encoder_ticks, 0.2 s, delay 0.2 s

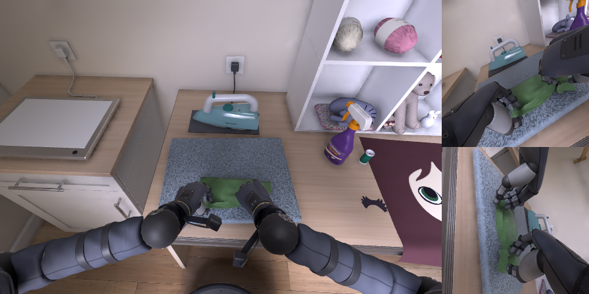R joints 14 33 -60 132 -14 -81 18, 401 -99 802, 38 -35 -86, 76 64 7, 22, tips 15 28 125, 24 65 125, 6 65 125, -10 40 66, -22 40 58. L joints 24 38 -69 129 -4 -71 79, 394 39 795, 12 -29 -95, -98 9 -15, 17, tips 14 -30 124, 21 -63 125, 4 -63 125, -12 -63 122, -28 -64 109. Torso joints 672. Base. Head 0 50. Camera 127 0 1379, 64 0 -77, 0 -100 0
2206,2424,1364,3546,1888,1122,2251,22,15,28,125,24,65,125,6,65,125,-10,40,66,-22,40,58,2318,2485,1263,3521,2003,1241,2950,17,14,-30,124,21,-63,125,4,-63,125,-12,-63,122,-28,-64,109,672,0,0,2048,2048,2618

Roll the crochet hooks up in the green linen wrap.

2213,2444,1437,3581,2013,1112,2274,31,15,24,124,24,69,125,7,69,125,-10,40,66,-21,39,59,2330,2490,1282,3547,2038,1218,2945,27,15,-25,124,21,-68,125,4,-69,125,-12,-69,122,-28,-70,109,672,0,0,2048,2048,2616
